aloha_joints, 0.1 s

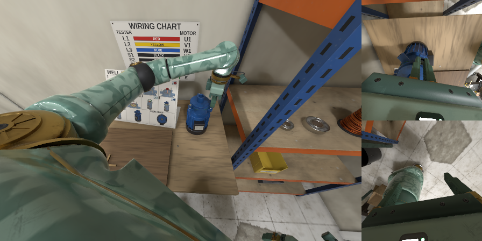R joints -10 43 -19 127 69 -114 81, 258 -288 -13, 0 -1 -100, -12 -99 1, 110. L joints 82 28 -70 80 119 -125 20, 548 172 213, 0 0 -100, -95 -30 0, 9. Torso joints 360. Base. Head 36 50. Camera 121 45 593, 52 38 -77, 59 -81 0
[1.424, 0.496, -1.229, 1.404, 2.078, -2.179, 0.349, 0.08, -0.181, 0.748, -0.327, 2.219, 1.207, -1.987, 1.416, 1.00, 0.360, 0.000, 0.000, 0.000, 0.630, 0.873]

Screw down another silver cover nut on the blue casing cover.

[1.373, 0.486, -1.150, 1.415, 2.075, -2.248, -0.122, 0.00, -0.182, 0.748, -0.327, 2.220, 1.206, -1.986, 1.415, 1.00, 0.361, 0.000, 0.000, 0.000, 0.630, 0.873]
